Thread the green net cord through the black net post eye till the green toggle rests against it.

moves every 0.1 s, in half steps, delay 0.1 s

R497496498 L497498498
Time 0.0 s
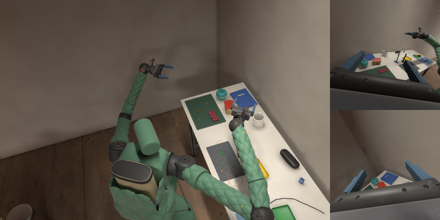C546 R582815548542507590589514457110e568841376 L463824653595507468468503405110e346921636

R497494498 L497494498
R497488498e511492509 L497488498e504494500
R497480498e511484509 L497480498e504484500
R497472498e511474509 L497472498e503476499
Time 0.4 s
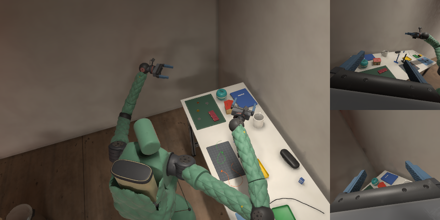C546 R582814548542507590589514457110e568841376 L463823653595507468468503405110e346921636

R497464498e509468508 L497464498e504470500
R497454498e510460511 L497456498e506462501
R497448498e510456511 L497448498e506454501
R497444498e510452511 L496444500e506450501
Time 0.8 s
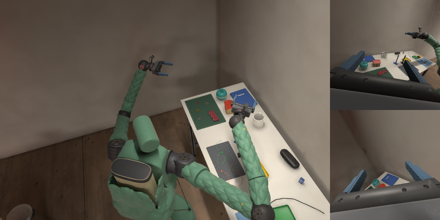C546 R582806548542507590589514457110e568834376 L463815653595507468468503405110e346914636

R497444498e510450511 L497444498e506450501
R497448498e510452511 L497450498e504454500
R498452499e510456511 L498454499e504456500
R498452499e510458511 L497454501e504458500
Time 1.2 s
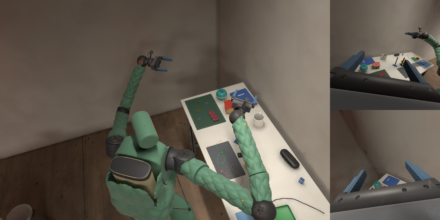C546 R582795548542507590589514457110e568824376 L463804653595507468468503405110e347903637

R497456498e511460509 L497456498e504462500
R497454498e511460509 L497454498e504460500
R497456498e511460509 L497456498e504460500
R497458498e511460509 L497458498e504462500
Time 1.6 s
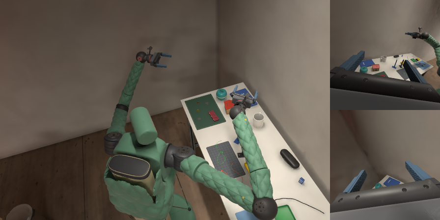C546 R582786548542507590589514457110e568815376 L463795653595507468468503405110e347894637

R497456498e511460509 L497458498e505462499
R497454498e511458509 L496454500e505460499
R497450498e510456511 L496450500e504456500
R497456498e510458511 L497456498e504460500
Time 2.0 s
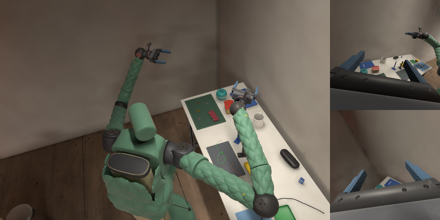C546 R582778548542507590589514457110e568806376 L463786653595507468468503405110e347886637

R497458498e511462509 L497460498e504464500
R497458498e513462510 L497460498e505464499
R497454498e513458510 L497454498e504458500
R497452498e512456512 L497452498e504456500
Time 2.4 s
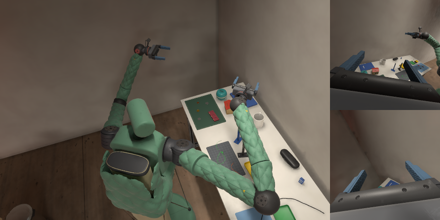C546 R583769548542507590589514457110e568798376 L463778653595507468468503405110e347877637

R495454497e510458511 L497454498e504458500
R495454497e512460512 L497456498e504460500
R497454498e512460512 L497454498e505460499
R497450498e512456512 L494452499e507456500
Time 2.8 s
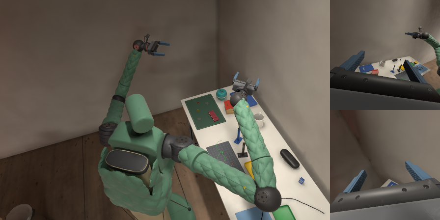C546 R582760548542507590589514457110e568789376 L463769653595507468468503405110e346868637

R497454498e512458512 L497456498e505460499
R497454498e512458512 L497454498e504458500
R497454498e512458512 L497454498e504458500
R497454498e512458512 L495456497e504460500
